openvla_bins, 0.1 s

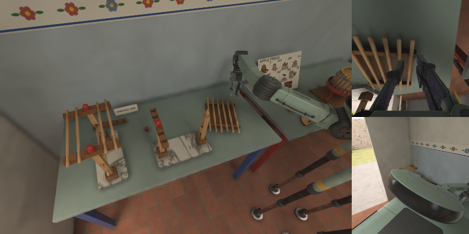R 413 -169 1123, 0 88 47, 100 -1 1, 27. Base. Camera 1590, 0 -64 -76

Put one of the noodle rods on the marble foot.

128 129 131 126 129 129 56 128 128 128
